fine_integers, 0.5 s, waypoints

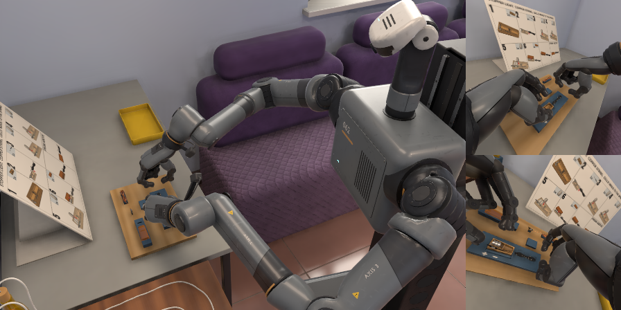R 599 -251 63, 1 1 -100, 100 -2 1, 8, tips 17 29 108, 26 64 109, 6 44 75, -13 40 67. L 581 -142 86, -22 -70 -68, -95 30 -1, 29, tips 17 -24 123, 26 -70 125, 6 -70 125, -13 -40 67. Base. Camera 565 660 866, -16 -77 -62, -97 22 -2
59914,-25093,6280,-22435,-21964,-156,849,1695,2901,10777,2552,6419,10913,560,4382,7500,-1307,3994,6701,58107,-14182,8571,14172,-19442,6320,2875,1692,-2433,12337,2559,-6966,12465,560,-6951,12487,-1311,-4027,6656,0,0,0

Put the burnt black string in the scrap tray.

59694,-23890,6012,-22420,-21957,-158,877,1746,2816,10755,2543,6459,10899,560,4384,7533,-1301,3993,6666,57717,-14516,8220,13878,-19295,6505,2882,1702,-2442,12339,2602,-6967,12464,560,-6873,12483,-1317,-4026,6667,1,0,-2
